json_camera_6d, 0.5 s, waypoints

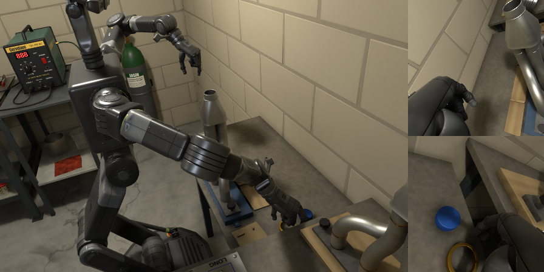R 283 286 1046, 13 83 54, 88 15 -45, 75, tips 15 2 124, 24 92 126, 6 92 125, -10 40 66, -22 39 59. L -53 -277 1343, 11 84 53, -88 -17 45, 36, tips 15 -12 124, 15 -81 125, 6 -44 74, -10 -40 66, -21 -39 59. Base. Camera 876, -13 -83 -53
{"right": {"position": [0.283, 0.286, 1.046], "rotation": [0.454, -0.532, 0.715, 0.881, 0.149, -0.448], "gripper": 0.075, "thumb": [0.015, 0.002, 0.124], "index": [0.024, 0.092, 0.126], "middle": [0.006, 0.092, 0.125], "ring": [-0.010, 0.040, 0.066], "little": [-0.022, 0.039, 0.059]}, "left": {"position": [-0.053, -0.277, 1.343], "rotation": [-0.470, 0.516, -0.716, -0.876, -0.173, 0.450], "gripper": 0.036, "thumb": [0.015, -0.012, 0.124], "index": [0.015, -0.081, 0.125], "middle": [0.006, -0.044, 0.074], "ring": [-0.010, -0.040, 0.066], "little": [-0.021, -0.039, 0.059]}, "base": [0.000, 0.000, 0.000]}

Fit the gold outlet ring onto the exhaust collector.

{"right": {"position": [0.286, 0.308, 1.061], "rotation": [0.453, -0.533, 0.715, 0.882, 0.148, -0.448], "gripper": 0.058, "thumb": [0.015, 0.012, 0.124], "index": [0.023, 0.085, 0.126], "middle": [0.006, 0.082, 0.125], "ring": [-0.010, 0.041, 0.065], "little": [-0.021, 0.039, 0.059]}, "left": {"position": [-0.052, -0.277, 1.343], "rotation": [-0.470, 0.516, -0.716, -0.876, -0.173, 0.450], "gripper": 0.036, "thumb": [0.015, -0.011, 0.124], "index": [0.015, -0.082, 0.125], "middle": [0.006, -0.044, 0.074], "ring": [-0.010, -0.040, 0.066], "little": [-0.021, -0.039, 0.059]}, "base": [0.000, 0.000, 0.000]}
